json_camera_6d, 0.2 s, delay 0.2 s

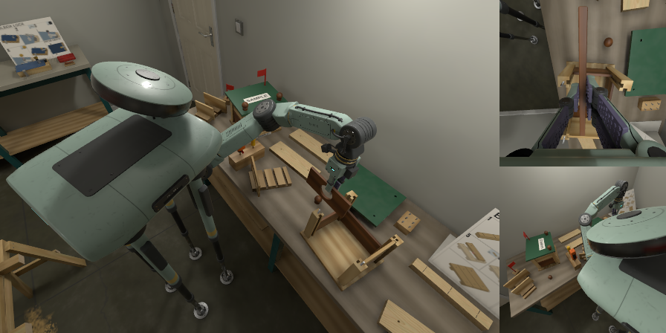R 282 68 800, -1 64 77, 85 -40 35, 9. Base. Camera 957, 0 -65 -76
{"arm": {"position": [0.282, 0.068, 0.800], "rotation": [-0.532, -0.653, 0.538, 0.846, -0.401, 0.350], "gripper": 0.009}, "base": [0.000, 0.000, 0.000]}

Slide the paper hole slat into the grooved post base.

{"arm": {"position": [0.322, 0.139, 0.739], "rotation": [-0.501, -0.662, 0.558, 0.866, -0.386, 0.319], "gripper": 0.007}, "base": [0.000, 0.000, 0.000]}
